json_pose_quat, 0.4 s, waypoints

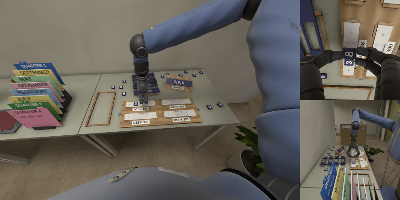R 595 48 72, -1 0 -100, -100 -9 1, 29, tips 0 -28 159, 15 23 160, -15 23 160. Base. Head 1 50. Camera 134 -2 606, 64 1 -76, 1 -100 0
{"arm": {"position": [0.595, 0.048, 0.072], "rotation": [0.003, 0.739, -0.674, -0.003], "gripper": 0.029, "thumb": [0.000, -0.028, 0.159], "index": [0.015, 0.023, 0.160], "middle": [-0.015, 0.023, 0.160]}, "base": [0.000, 0.000, 0.000], "head": [0.011, 0.866]}

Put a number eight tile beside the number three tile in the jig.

{"arm": {"position": [0.588, 0.074, 0.041], "rotation": [0.000, 0.738, -0.675, -0.006], "gripper": 0.014, "thumb": [0.000, -0.022, 0.156], "index": [0.015, 0.017, 0.158], "middle": [-0.015, 0.020, 0.158]}, "base": [0.000, 0.000, 0.001]}
